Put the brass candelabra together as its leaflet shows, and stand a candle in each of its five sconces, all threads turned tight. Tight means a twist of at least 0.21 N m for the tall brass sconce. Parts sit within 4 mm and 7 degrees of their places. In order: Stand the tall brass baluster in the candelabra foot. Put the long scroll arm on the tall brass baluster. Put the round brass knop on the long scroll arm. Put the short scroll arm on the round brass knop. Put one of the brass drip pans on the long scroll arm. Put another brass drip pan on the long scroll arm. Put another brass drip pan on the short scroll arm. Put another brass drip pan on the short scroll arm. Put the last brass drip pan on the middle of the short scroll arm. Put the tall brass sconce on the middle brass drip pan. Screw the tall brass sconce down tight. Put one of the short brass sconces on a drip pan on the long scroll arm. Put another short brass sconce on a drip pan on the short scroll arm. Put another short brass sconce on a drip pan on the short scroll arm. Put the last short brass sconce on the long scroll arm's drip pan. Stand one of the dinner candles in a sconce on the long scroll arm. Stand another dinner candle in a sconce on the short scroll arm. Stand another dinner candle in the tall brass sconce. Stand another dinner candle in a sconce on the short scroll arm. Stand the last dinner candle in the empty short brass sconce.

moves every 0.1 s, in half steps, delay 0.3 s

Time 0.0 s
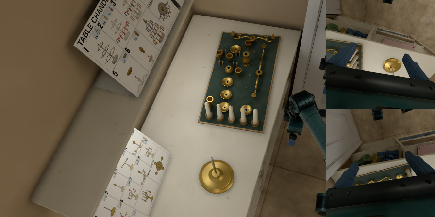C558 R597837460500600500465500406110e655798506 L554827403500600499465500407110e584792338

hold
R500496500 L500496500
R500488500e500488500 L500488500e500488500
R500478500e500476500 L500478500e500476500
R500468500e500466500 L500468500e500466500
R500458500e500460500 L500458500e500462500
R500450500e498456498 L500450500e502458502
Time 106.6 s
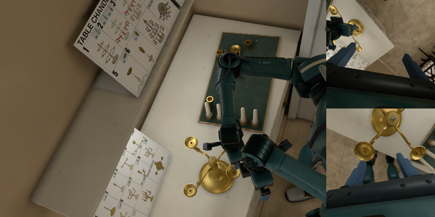C558 R496835387501600500470501595072e501788462 L512763339501600500522500403110e573729301

R512528622503482495500
R512530620503482495500
R512532620505480495500
R512532620505480495500
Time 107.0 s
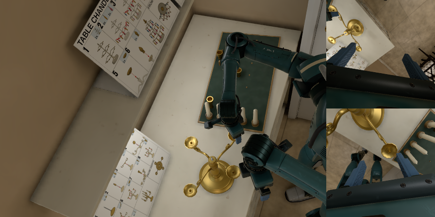C558 R498839414504600502455500589072e512791486 L512763339501600500522500403110e573729301

R512534620503482497500
R512536620503482497500
R512536620505480497500
R510536619505480495500
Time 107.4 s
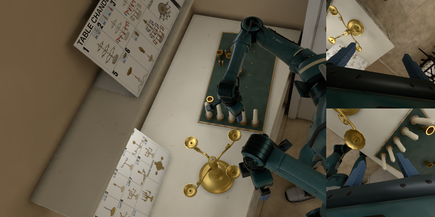C558 R500846440507600505443500582072e529794505 L512763339501600500522500403110e573728301

R511538617505480495500
R511540617505482497500
R511538617505482497500
R512538620505480497500
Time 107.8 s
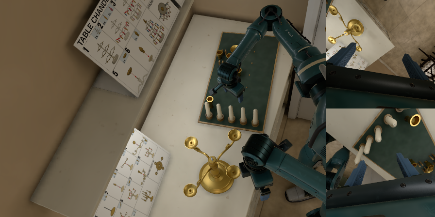C558 R503854467508599509432500573072e549794517 L512763339501600500522500403110e573728301

R511540617504480499500e551494509
R511542617502482498500e541500507
R511542617505482497500
R511542615505480497500
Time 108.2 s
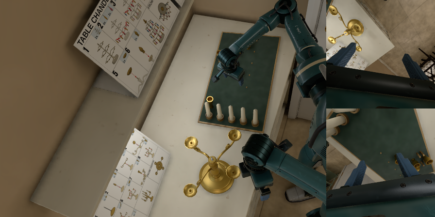C558 R505861490510599513423499564072e564792521 L512763339501600500522500403110e573728301

R511542615505480497500
R509542615504482499500
R509544615504482499500
R508546612506480499500
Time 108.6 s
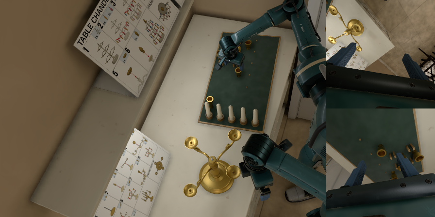C558 R507872519510598517414500550072e571791522 L512763339501600500522500403110e573728301

R508544602504482499500
R507540590504486499500
R503532568504490501500
R502526546502492500500
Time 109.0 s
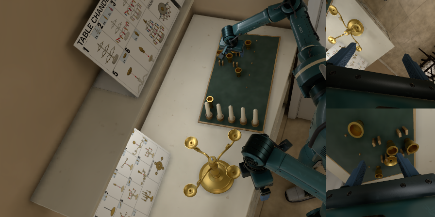C558 R509880542509597521408500539072e569791521 L512763339501600500522500403110e573728301

R501516525
R500506510502498500500
hold
hold
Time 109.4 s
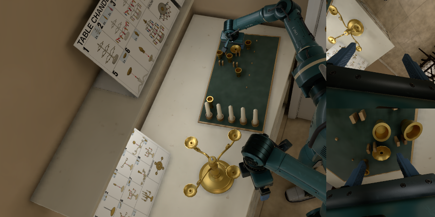C558 R511889561507597525404499529072e563793521 L512763339501600500522500403110e573728301

hold
R501522504498500500500
R504542509
R504544509
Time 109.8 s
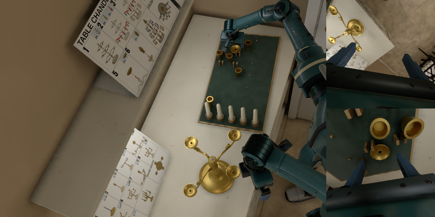C558 R511890562507596526404499529072e562794520 L512763339501600500522500403110e573728301

R504536509
R503526507
R503518507
R501514504
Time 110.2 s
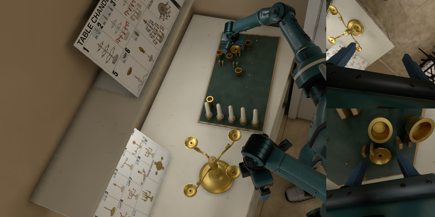C558 R511896563507597525404500529072e558796519 L512763339501600500522499403110e573728301

R502512502
hold
hold
R500500502500502500460
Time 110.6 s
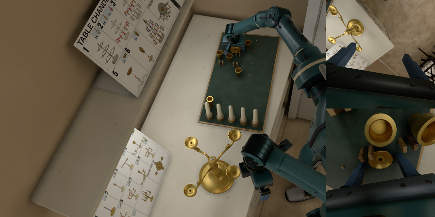C558 R512901565507597525404499529072e554798518 L512763339501600500522500403110e573728301

R500500500500502500460
R500502500500500500460
R500500500500500500460
R500500500500500500490
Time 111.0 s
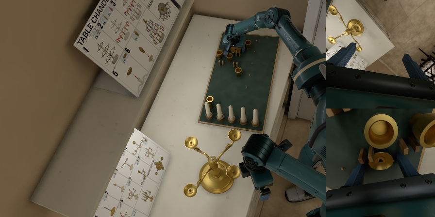C558 R512902565507597525404499529069e553799518 L512763339501600500522500403110e573728301

R498500500500500500490
R498500500500500500490
hold
hold
hold
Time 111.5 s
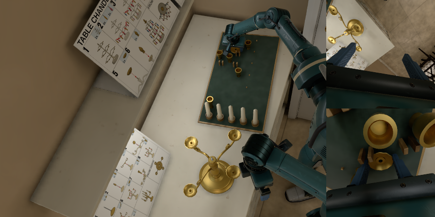C558 R512902565507597525404500529054e553799518 L512763339501600500522500403110e573728301

hold
R500474500
R500444498
R500414492500498500500
R498396483500496500500e575474515 Le498500500
R494384472500492500500
R491386457498490500500
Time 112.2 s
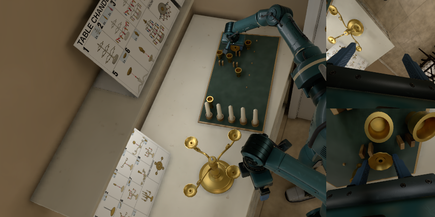C558 R512896565507597525404500529053e558796519 L511763339501600500522499403110e573728301

R488390442500486498500
R483398429500482498500
R480410416498480498500e525498499
R478420405498478500500
